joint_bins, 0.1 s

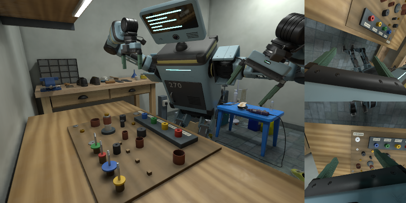R joints 155 39 -89 112 -57 100 -105, 403 -156 279, 0 0 -100, 0 100 0, 110. L joints 89 83 -34 107 120 -101 23, 407 398 201, 1 -49 -87, -15 -86 48, 110. Torso joints 352. Base. Camera 1013 477 308, -75 -61 -25, -63 78 -3

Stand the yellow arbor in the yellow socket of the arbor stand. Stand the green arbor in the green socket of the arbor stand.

128 128 128 128 128 128 128 255 141 120 116 129 125 125 125 255 128 128 128 128
